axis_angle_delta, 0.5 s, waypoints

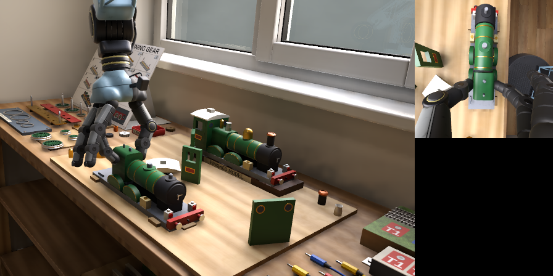R 516 54 91, 3 -31 -95, -98 -21 4, 40, tips 0 -33 176, 30 99 174, 0 30 178, -30 99 174. Camera 260 -745 397, 47 83 -30, 88 -47 7

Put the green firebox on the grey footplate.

position: 0.1 -0.1 -0.5; rotation: -0.73 -0.63 0.27 1.1; gripper: 2.5; thumb: 0.0 0.5 -0.1; index: 0.0 -0.1 0.1; middle: 0.0 -0.7 -0.2; ring: 0.0 -0.1 0.0
